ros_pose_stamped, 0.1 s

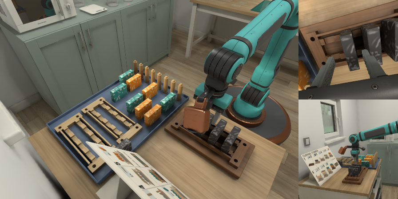R 704 -31 927, 0 0 -100, -5 100 0, 57. Camera 1153 128 1436, -50 -51 -70, -71 71 -1
pose: {position: {x: 0.7037, y: -0.0310, z: 0.9271}, orientation: {x: 0.024, y: -1.000, z: 0.002, w: 0.002}}
gripper: {position: 0.0573}

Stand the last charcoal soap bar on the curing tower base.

pose: {position: {x: 0.7186, y: -0.0563, z: 0.9409}, orientation: {x: -0.052, y: -0.998, z: 0.000, w: 0.019}}
gripper: {position: 0.0865}
